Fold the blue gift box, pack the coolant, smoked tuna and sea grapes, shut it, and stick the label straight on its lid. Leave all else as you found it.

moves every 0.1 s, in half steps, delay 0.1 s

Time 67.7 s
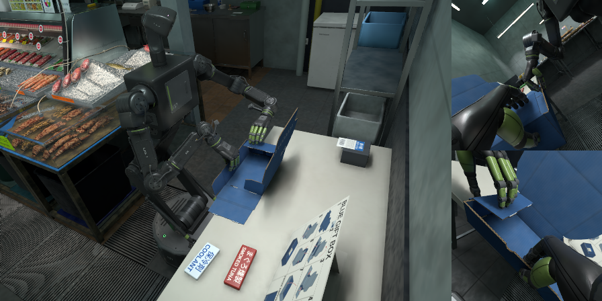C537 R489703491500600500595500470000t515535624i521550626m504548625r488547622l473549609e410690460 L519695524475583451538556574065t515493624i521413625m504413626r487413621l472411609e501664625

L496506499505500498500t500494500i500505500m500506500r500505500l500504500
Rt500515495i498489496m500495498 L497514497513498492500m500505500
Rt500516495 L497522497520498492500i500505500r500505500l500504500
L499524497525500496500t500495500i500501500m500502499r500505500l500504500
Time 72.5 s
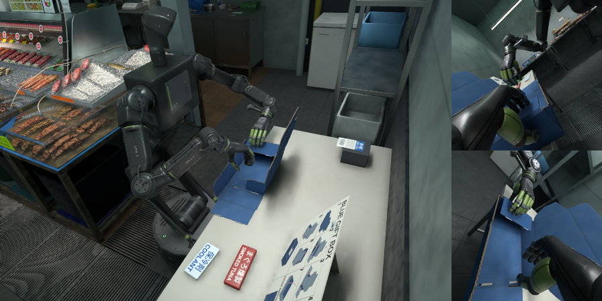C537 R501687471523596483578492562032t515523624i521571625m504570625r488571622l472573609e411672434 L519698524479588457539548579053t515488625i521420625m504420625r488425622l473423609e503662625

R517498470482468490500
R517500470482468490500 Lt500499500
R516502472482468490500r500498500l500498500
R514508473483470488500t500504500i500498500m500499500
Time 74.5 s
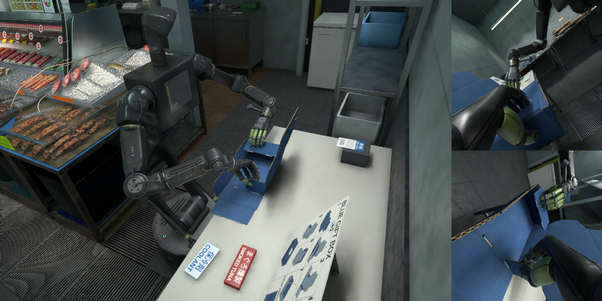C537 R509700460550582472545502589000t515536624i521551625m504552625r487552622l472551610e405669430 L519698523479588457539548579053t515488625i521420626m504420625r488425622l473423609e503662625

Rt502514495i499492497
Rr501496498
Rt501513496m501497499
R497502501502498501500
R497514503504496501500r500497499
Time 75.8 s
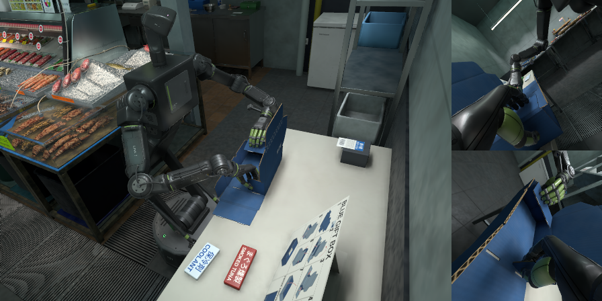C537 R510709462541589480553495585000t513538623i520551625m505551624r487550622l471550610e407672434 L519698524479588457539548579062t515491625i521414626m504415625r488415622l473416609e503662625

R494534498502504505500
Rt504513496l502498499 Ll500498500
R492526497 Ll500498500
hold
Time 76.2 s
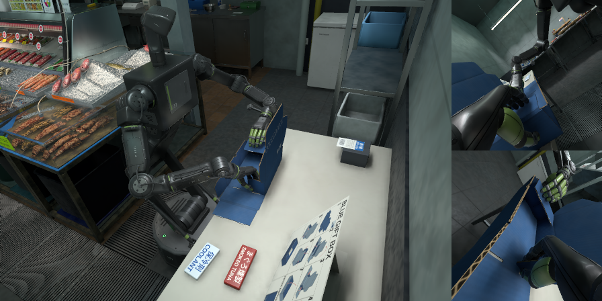C537 R510712463540590481555494583000t513537623i520550625m505551624r488550622l471550610e408673435 L519698524479588457539548579062t515492625i521414626m504415625r488414622l473412609e503662625

hold
L498500495500494500500t500496500i500505500m500505500r500505500l500505500
L494502494502488501500
L496510494511490500500t500496500m499500500r500505500
L501520496519496500500t500496500i500505500m500498500r500505500l499504500
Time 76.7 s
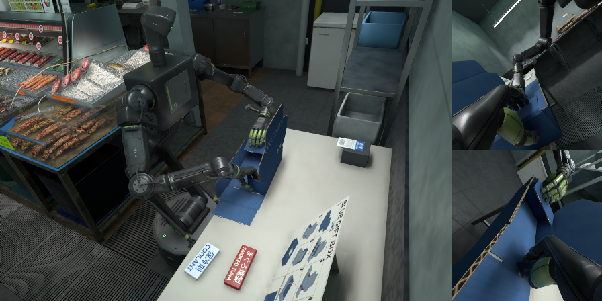C537 R510712463540590481555494583000t513537623i520550625m505551624r488550622l471550610e408673435 L518698523481588457535547581056t515489625i521418626m504418625r488418622l473417609e502662626

L502522494525500500500t500496500i500503500m500502500l499504500
L500524494532502499500t500495500i500504500r500501500
L501526496535502497500t500494500i500504500m500505500r500501500l500503500
L501532498535502497500t500495499r500501500
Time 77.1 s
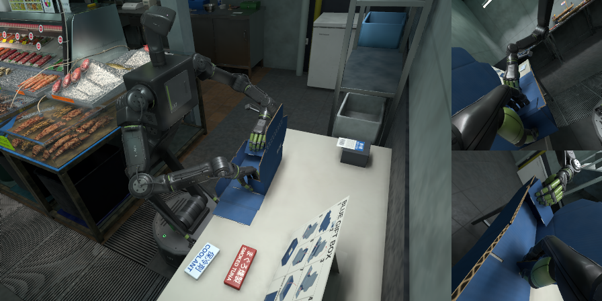C537 R510712463540590481555494583000t513537623i520550625m505551624r488550622l471550610e408673435 L518701523482595474535531588051t515485625i521420625m504417625r488419622l472421609e506660623

L502536501536504500500r500501500l500502500
L502542505538504501500r500501500
R494526498502500505500 L502550507539504499500r500501500
L502556511540504499500r500501500
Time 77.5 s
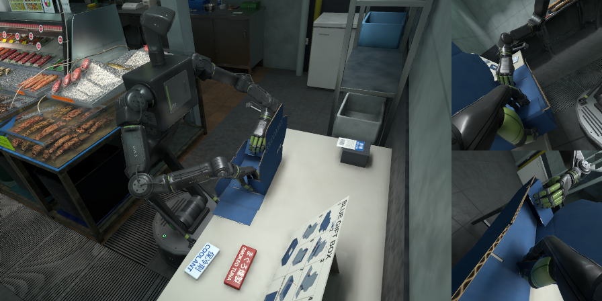C537 R510712463540590481555493583000t513537623i520550625m505551624r488550622l471550610e408673435 L518701522482598491537515592052t515484624i522420625m505414624r488416621l472423609e512658616

L503560516539504497500r499501500
L502562520539504492500
L502562524541502491500r499502501
L503564527541502491500
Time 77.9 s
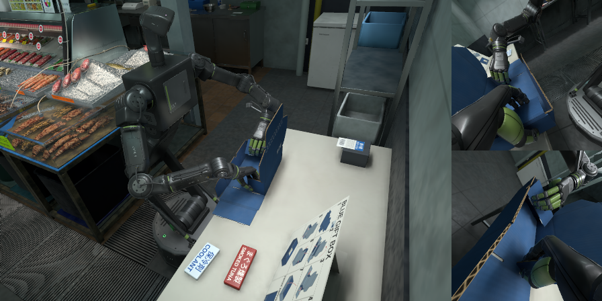C537 R510712463540590481555493584000t513537623i520550625m505551624r488551622l471551610e408673435 L518702521485599505540502591057t516486624i522417625m505411624r488413620l472423609e515657610

R504502499500500500500 L506502500499500502500
L506504500
hold
R498504499i500491497r500498499l500499500
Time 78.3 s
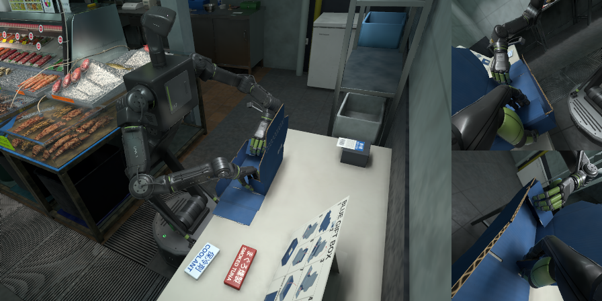C537 R511711463541589481554493584000t514538623i521551625m505551624r488550622l472549609e408673435 L519701520484599502540505591054t515487624i522421626m504415625r487415622l472423609e515657611

hold
hold
hold
R500514500t502513495i498491496 L497502503503500497500r500501500
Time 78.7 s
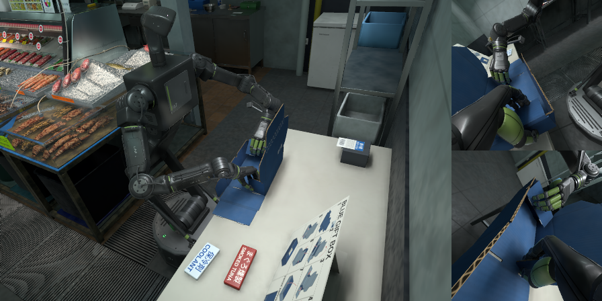C537 R511711463541589481554493584000t514538624i522551626m505551624r487550622l472550610e408673435 L519701520485599504540502591054t515487624i522421626m504415625r487415622l472423609e515657610

R498522499 L495498502503498492500t500499500i499497500m500501500r500497500l500495500
R498522499 L494498506503494492500t500510501i499487500m500493500r500490500l500488499
L493498508501492492500t501518500i500482500m500487500r500487500l500480496
L490500509500484494500t501517500i500483500m500487500r500488500l500485497
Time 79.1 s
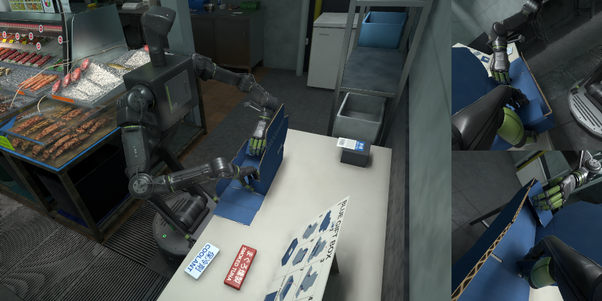C537 R511712463542589482554492584000t513537623i520550625m505551624r487549621l471549610e408674435 L519700521489599504538500593064t514492625i521414626m504411625r487409622l472415609e515656611

L487500506500476494500m500489499
R497520497 L485498505500470494500l500497499
L483500505498468493500m500496500l500498499
L482498502498466493500m500500501l500498499
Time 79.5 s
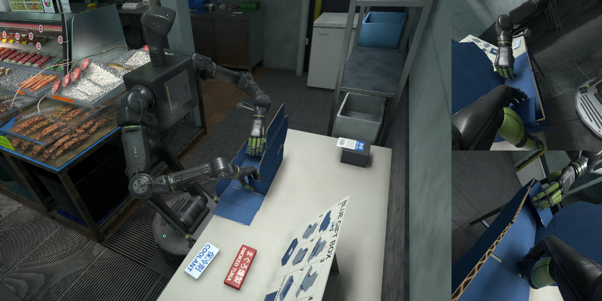C537 R511712463542589482554492584000t513537623i520550625m505551624r487549621l471549610e408674435 L516700523494600501520500598092t515506624i521400626m504398625r487399622l472402606e513656617

L482498502500464494500m500503501r500502500
L481500500500464494500
L481500500502464494500m500504500
L482500496501464496500m500503500
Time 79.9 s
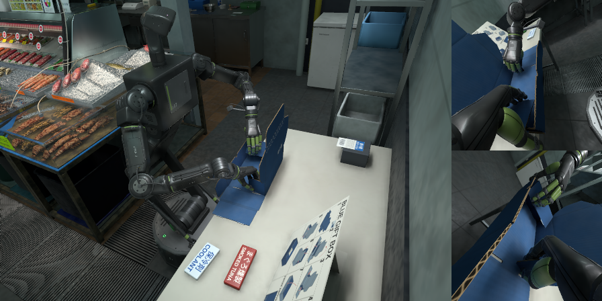C537 R511712463542589482554492584000t513537623i520550625m505551624r487549621l471549610e408674435 L512700523499600499493500600091t515506624i521400626m504399625r487399621l472401605e509657622

L484500490501464498500m500503500r501502500
L489500490503468499500
L493500491502474501500
L498502495500486500500
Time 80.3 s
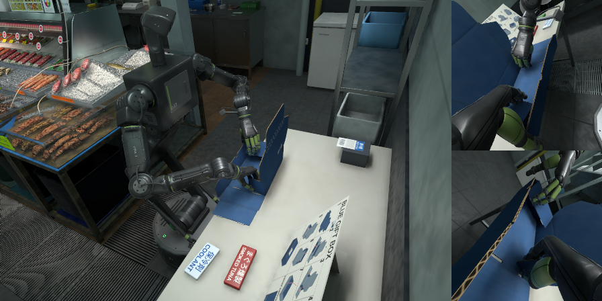C537 R511712463542589482554492584000t513537623i520550625m505551624r487549621l471549610e408674435 L509700521500600500469500595090t515506624i521400626m504401625r488400621l472401605e507662620

Lm500499500
Lr499502501
hold
Lt500494500i500505500m500506500r499507501l500505502
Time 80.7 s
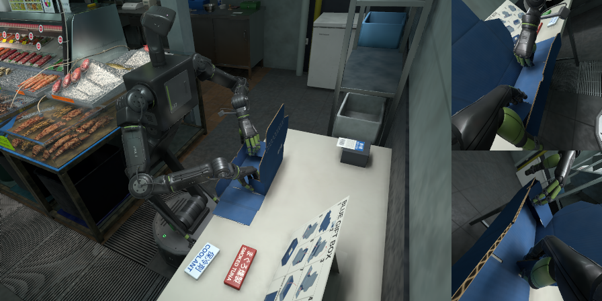C537 R511712463542589482554492584000t513537623i520550625m505551624r487549621l471549610e408674435 L509700521500600499465501594090t515506624i521400626m504401625r488400621l472401605e506663619

L503500497500502500500t500497500i500503500m500501500r499505500l500503501
L506500496500504500500t500493501i500502500m500502500r499505500l500502501
L506500496500506500500t500488501i500505501m500503500r499506500l499500500
L506500496500506500500t500483501i500508501m500505500
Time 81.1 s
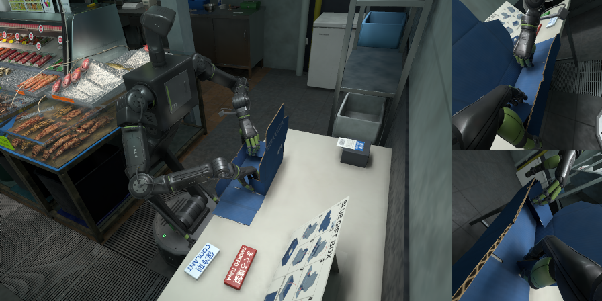C537 R511712463542589482554492584000t513537623i520550625m505551624r487549621l471549610e408674435 L509700521501600499467501595082t515500625i521404626m504403625r488405621l473407608e506663619

L506502496500506500500m500505500r500503500
L506502496500506500500t500495500i500503500m500503500r500504500l500502501
L506500496499506502500t500494500i500503500m500503500
L506500496499506502500
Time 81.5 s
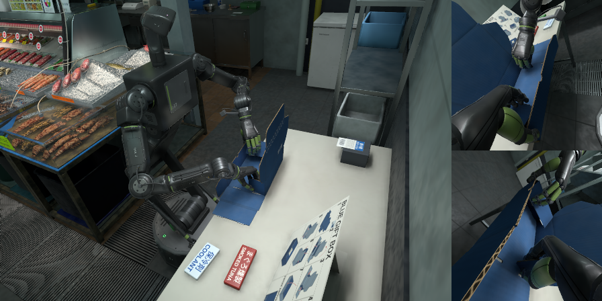C537 R511712463542589481554492584000t513537623i520550625m505551624r487549621l471549610e408674435 L510700520501600499472501596062t516487626i521411627m504409625r488409621l472407608e507662619

L506502496498508499500t500492498i500505499m500505499r500504500l500504501
L508502496500512500500i500504499r500504500
L507502498506508502500t500491498i500507499m500507500r500507500l500506500
L505504498511504504500t499490498i500508499m500509500r500510500l500509500
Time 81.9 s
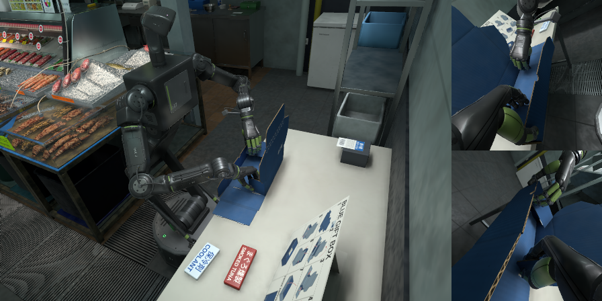C537 R511712463542589481554492584000t513537623i520550625m505551624r487549621l471549610e408674435 L511700520500600499479501598052t517482624i521417626m504414625r488412621l473412609e508661619

L503508497518498504500t499494499i500506499r500511500l500509500
L505510498522492504500m500505500
L507510498523488506500t498499500i500499500m500501500l500502500
L507512498521486507500t498503500i500498500m500499500r499501500l500498500
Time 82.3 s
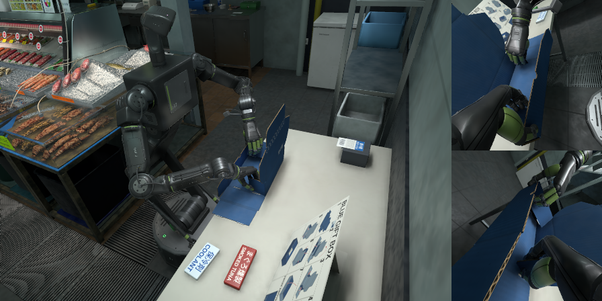C537 R511712463542589481554492584000t513537623i520550625m505551624r487549621l471549610e408674435 L512702520497599512476488596042t517479624i521424625m504422625r488420621l473421609e511662614

L506512500519484507500t498507500i500497500m500498500r500499500l500496500
L506512502519482507500
L506510502517480506500t498506500r500498500
L506508502515482505500
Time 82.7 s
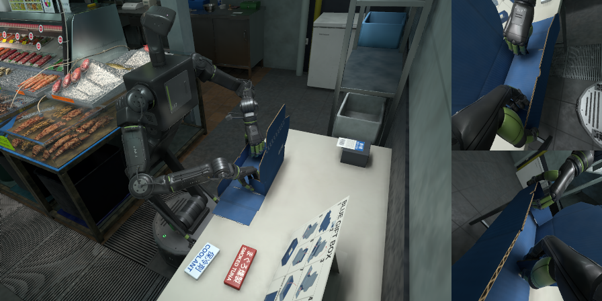C537 R511712463542589482554492584000t513537623i520550625m505551624r487549621l471549610e408674435 L513704520490596525465473590050t516486624i521421625m504420625r488420621l473418609e513663606

L505506504509488503500
hold
Lt499500501l498501500
L500500500
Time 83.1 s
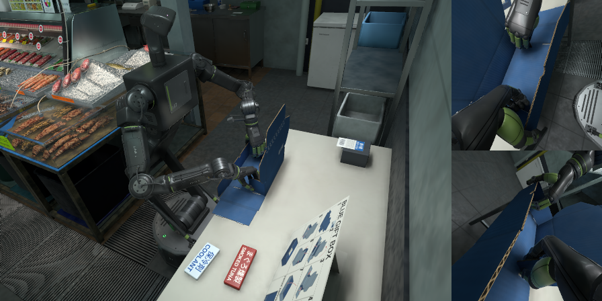C537 R511712463542589482554492584000t513537623i520551625m505551624r487549621l471549610e408674435 L513705521486595530459467585053t515489624i521420625m504420625r488419621l474417609e513663603

Lt499499501l497501500
Lt499498500
Lt500499500r500504500l498504501
L499500504496502499500t500501500i500498501m500497501r500500501l499502501
L495500509492504497500t501505500i500493501m500493501r500494501l499494500
L496500511492506497500t501508499i500490500m500490500r500489500l499492500
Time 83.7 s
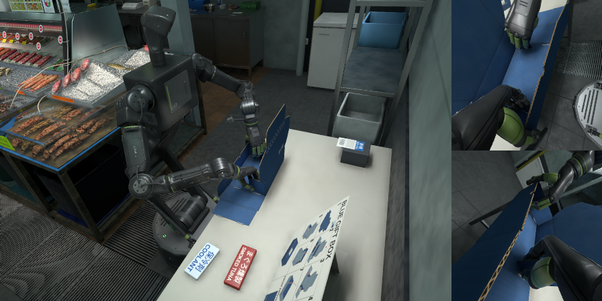C537 R511712463542589482554492584000t513537623i520551625m505551624r487549621l471549610e408674435 L513705521487595529460469586054t514489625i521420625m504420625r488421622l473417609e513663603

L498500512492508497500r500490499
L502502513491518497500l500499500
L505504515491528497500r500498500l500499500
L507506515490532499500l499499500
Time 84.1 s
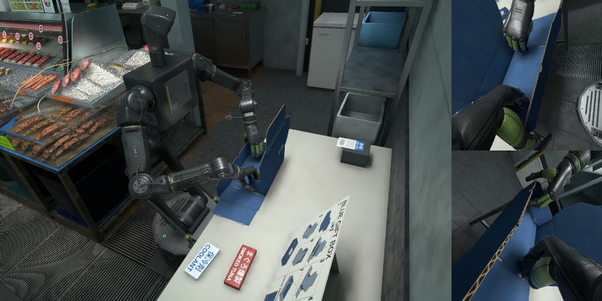C537 R511712463542589482554492584000t513537623i520551625m505551624r487549621l471549610e408674435 L513705523492597523467475591071t515496624i521410625m504410625r488410621l473409608e512662610

L510508514491534501500t500493500i500506500m500505500r500505500l498501501
L514508509491536501500r500501500l499502501
L515506505492536499500t500493500i500506500m500505500l499499500
L514506503491536501500t500494500i500505500m500505500r500498500l500498499
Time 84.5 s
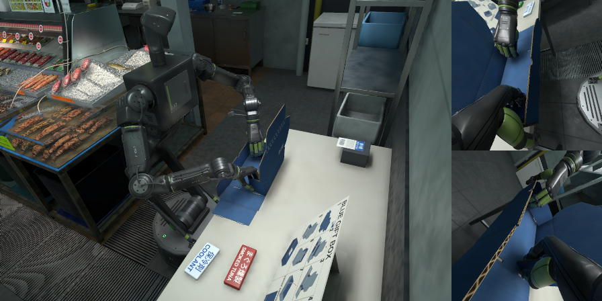C537 R511712463542589482554492584000t513537623i520551625m505551624r487549621l471549610e408674435 L515707526498598518492482598063t515492624i521414625m504413625r488411621l473409609e511659616

L515508501491536501500i500505500m500505500
L515506501492534506500t500496500i500505500m500500501
L513504498492532510500t500496500i500505500m500498500
L514502496494530511500i500505500
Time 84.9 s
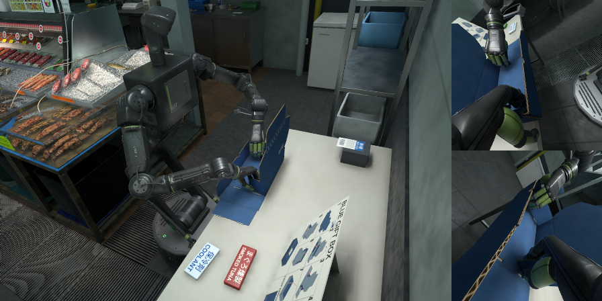C537 R511712463542589481554492584000t513537623i520551625m505551624r487549621l471549610e408674435 L518709526501599512519488598053t515486624i521420625m504417625r488409621l473410609e512657617

L512502496498528512500t500497500i501500500e514494479
L510502497500522511500t499497500i500499500
L508500496503516510500
L506500496503508510500t500497500
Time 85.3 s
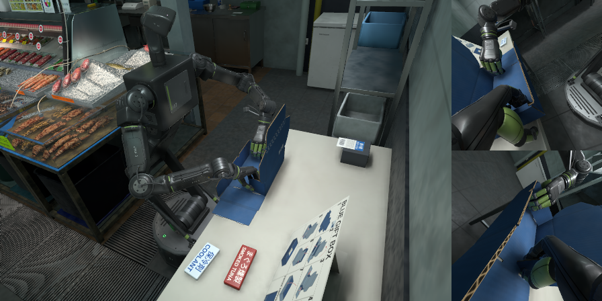C537 R511712463542589482554492584000t513537623i520551625m505551624r487549621l471549610e408673435 L521709526494599510539493592050t515483624i521421625m504415625r488409621l473410609e514656613

L504500495506502508500t500501500i500501500r500501500l499499500
L502500494506500508500t501493499i500506500m500503500r500502500
L502498494504500508500t501487498i500509499m500505500r500503500l499500500
L502500494502500505500t501493499i500506500m500503500
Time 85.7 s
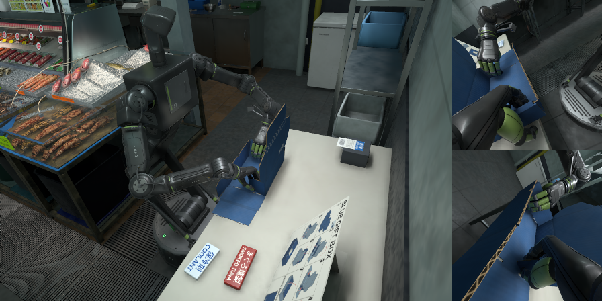C537 R511712463542589482554492584000t513537623i520551625m505551624r487549621l471549610e408673435 L521709525488598513543493590048t515481624i521421625m504415625r488410621l473410609e516657609

L499500496504500501500t500496500i499505500m500503500
L500502500510502495500t500498500i499505500m500503500r500502500l500501500
L500504500515502493500t500497500i500506499m500504500
L501504503510502495500t500496499i500506499
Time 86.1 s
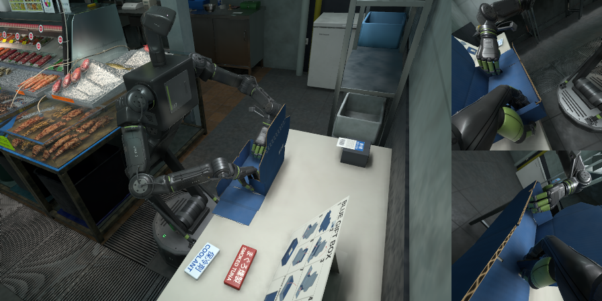C537 R511712463542589482554492584000t513537623i520551625m505551624r487549621l471549610e408673435 L521710524487598517543490589034t516472623i521426625m504420625r488412621l472411609e516657606

L502500505t500496499i500505499m500503499r500502500l500501500
L504500508t500495499i500505499m500503499
Li500505499l500501500
L501498503t500497500i500506499m500502500r499502500l500501500
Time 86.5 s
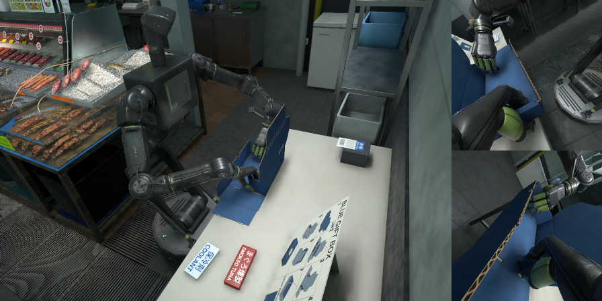C537 R511712463542589482554492584000t513537623i520551625m505551624r487549621l471549610e408674435 L522710525489597522544485589026t516468622i521429625m504424624r488415621l473412609e517656605

Lt500497499i500506499m500502500
Lt500495499i500507499m500502500r500502500l500501500
L499498502t500494499i499507499m500503500r500502500l500501500
Lt500494499i499507499r500502500
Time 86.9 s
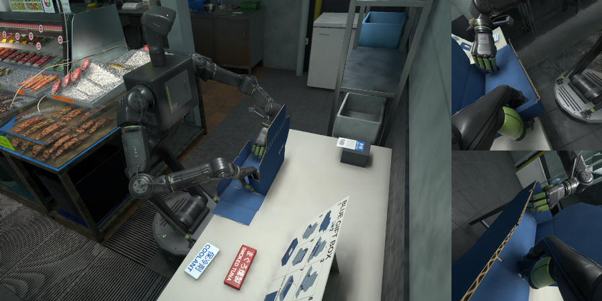C537 R511712463542589482554492584000t513537623i520551625m505551624r487549621l471549610e408674435 L522710526489597522544485589021t516465622i521431625m504426624r487416621l473413609e517656606

Lt501493498i499508499m500503500r500502500l500501500
Lt501492497i500509498m500503500r500502500l500501500
Lt501490497i500509498m500503500r500503500
L499496497t501489496i500509497m500503499l499501500
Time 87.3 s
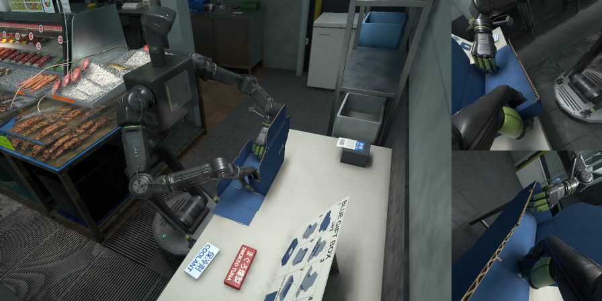C537 R511712463542589482554492584000t513537623i520550625m505551624r487549621l471549610e408673435 L522710526489597522544485589015t516462622i520435625m504430624r487419621l473415609e517656606

L497496497t501488496i500509497m500503499r500503500
Lt502487495i500510497m500503499r500503500l500501500
Lt502486495r500503500l500502500
Li500510497m500502500r500503500
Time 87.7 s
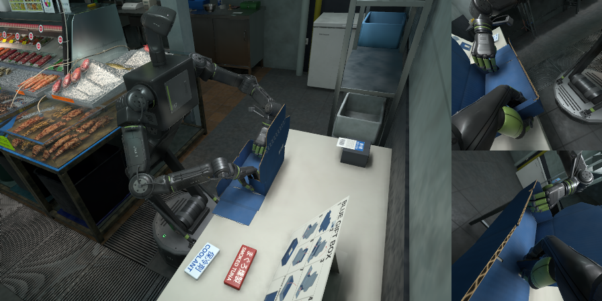C537 R511712463542589481554492583000t513537623i520550625m505551624r487549621l471549610e408673435 L522710526489597522544485589011t516461622i521436624m505433623r487422621l472416609e517656606

Lr500503500
Lt501486494i499510497r500503500l500502500
Lt502482492i499512496m500502499r500503500
Lt502481491i499513496m500503499r500504499l500502500
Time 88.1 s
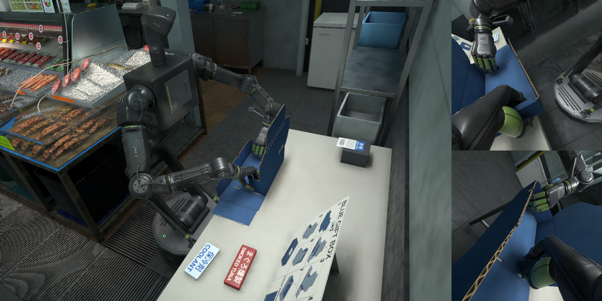C537 R511712463542589481554492583000t513537623i520550625m505551624r487549621l471549610e408673435 L522710526489597522544485589009t516460622i521437624m505435623r488426621l473418609e517656606

Lt502480491i500514496l500502500
L498496495500500500500t502479491r500504500l500502500
Lt502478490i499514495m500503500l500502500
Lt502477489i499515494l500502500
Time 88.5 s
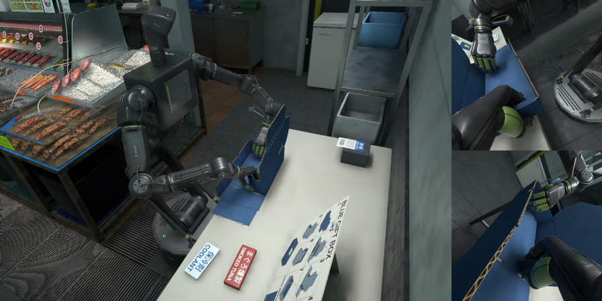C537 R511712463542589481554492583000t513537623i520550625m505551624r487549621l471549610e408673435 L522710526489597522544485589006t516459621i522439625m505437623r488430621l473420609e517656606

Li499516494m500504499r500503500l500502500
Li499517494r500503499l500502500
L498496493499500504500t502482491i499514495m500503499l500502500
L503496492495496515500t501486494i499512496m500501500r500502500
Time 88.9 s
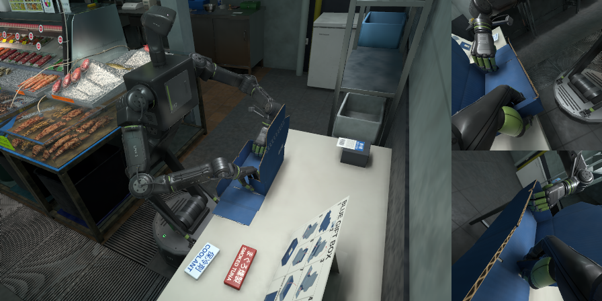C537 R511712463542589481554492583000t513537623i520550625m505551624r487549621l471549610e408673435 L522710527489597522544485589005t516458622i522439625m505437623r488433621l473423609e517656606

L505494493489494524500t501488495i499510496m499500500r500500501
L505494493488494528500t500490496i499509497m500499500l500501500
L505494493489494530500t500491497i499507498r500501500
L505496493489494530500l500501500
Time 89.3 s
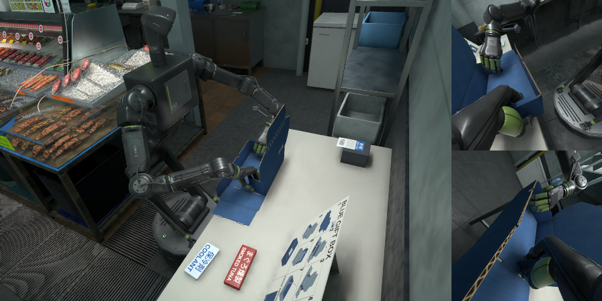C537 R511712463542589481555492583000t513537623i520550625m505551624r487549621l471549610e408673435 L522710526474595516542496591006t516460622i521440625m504437623r488434621l473424609e516658606

L506500496494492530500i500504499l500501500
L508510496504494531500t503487495i500501500
L509516499510494531500m500499501l500501500
L508520501510494525500t503484495i500504499
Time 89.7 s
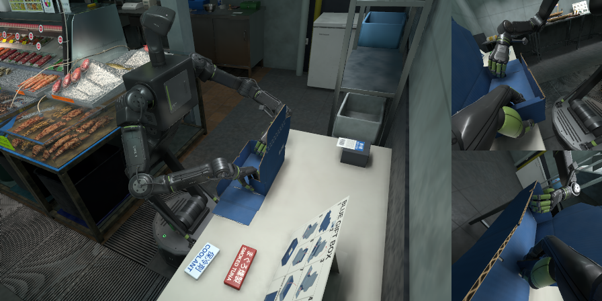C537 R511712463542589481555492583000t513537623i520551625m505551624r487550622l471549610e408674435 L522708525458590511541508591013t513467625i520442624m504437623r488435621l473425609e516660602

hold
Ll500501500
Rt504513496i500492497l502499499 Lt502483495
hold
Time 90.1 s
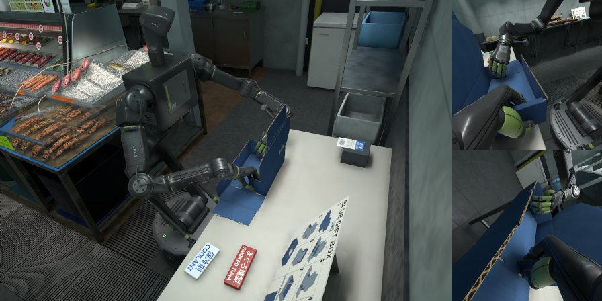C537 R511712463542589481554492583000t513537623i520551625m505551624r487550622l471550610e408674435 L522708524456589512541508591015t514469625i521442625m504436624r488435621l473426609e516660600

L504526506l500501500
L504532506
L504534506i500503499
Ll500501500
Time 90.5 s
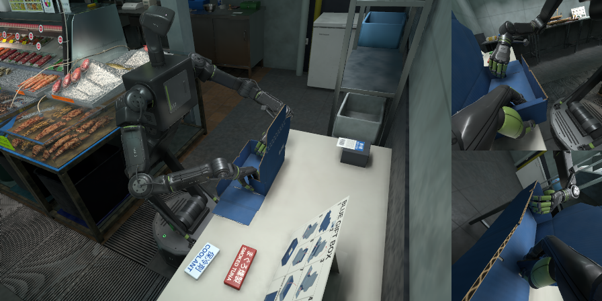C537 R511712462542589481554492583000t513538623i520551625m505551624r487550622l472550609e408674435 L522708524456589512541508591015t515469625i521443624m504436624r488435621l473427609e516660600

L504530506
Rl500499500 L504526506
L504524506l500501500
hold
hold
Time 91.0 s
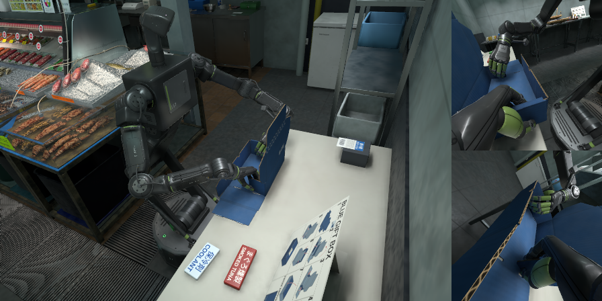C537 R511712462542589481554492583000t513538623i520551625m505551624r487550622l471550610e408674435 L523708524456589512541508591014t516469625i521443624m504436624r488435621l472428609e516660600

L502514505t501480493i500504498m500501499r500501500l500501500
L502504507t503470488i499509496m500504499r500502500l500502500
L504504506t504466484i499512494m500505498r500503499
Lt505465484i499512495m500505498l500502500
Li500513495m500504499r500502500
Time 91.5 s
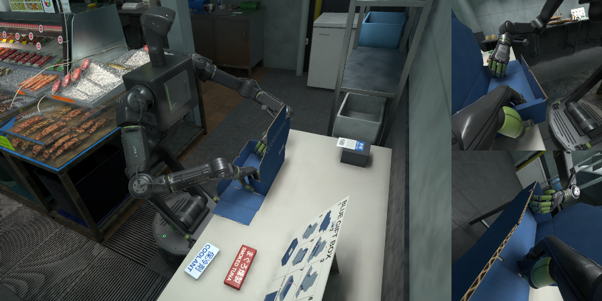C537 R511712463542589481554492583000t513538623i520551625m505551624r487550622l471550610e408674435 L522707525455588514541507591010t514467624i520444624m504439623r488437621l472430609e516660600

Ll501502500
Lt506466484m500501500r500501500
Lr500502500l501502500
hold
Lr500502500l500501500
L504508501505492515500t505474489i499509496
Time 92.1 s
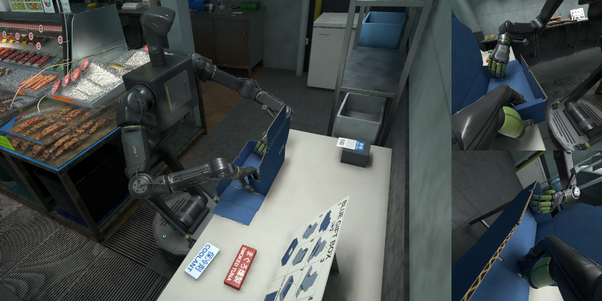C537 R511712463542589481554492583000t513538623i520551625m505551624r487550622l471550610e408673435 L522707525455588514542507591008t513466624i521445624m504442622r488440621l473433609e517659599

L502510501509496505500t502491498i500503499r500499500
L501510498514498496500t500501500i500499500m500499500r500498500l500498500
L499510497516502491500t499504500i500497500m500497500r500495500l500496500
L497510497515506486500t499506500i500495500m500495500r500494500l500494500
